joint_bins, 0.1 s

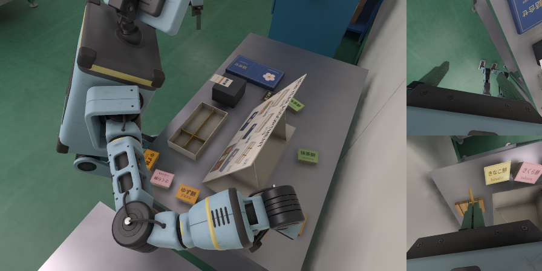R joints 112 89 -64 86 -83 99 -49, 429 -606 984, 15 13 -98, -73 68 -2, 1. L joints 147 69 -90 118 110 -108 52, 404 343 1048, 0 1 -100, -1 -100 -1, 110. Torso joints 359. Base. Camera 208 -790 1677, 12 59 -80, 98 -20 0

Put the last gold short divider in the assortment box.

149 141 109 140 132 131 122 0 128 128 128 128 128 128 128 255 128 128 128 128
